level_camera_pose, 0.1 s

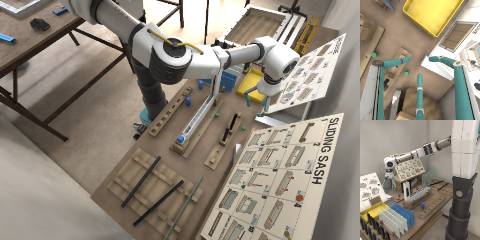R 314 695 460, 5 100 5, 87 -2 -49, 57, tips 0 -35 199, 30 17 200, -30 17 199. Base. Camera 1590, -6 86 51, 100 7 0
R578674365505600505587498451057t500500500i500500500m500500500 B500500500

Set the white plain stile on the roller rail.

R581682364507600504588496452057
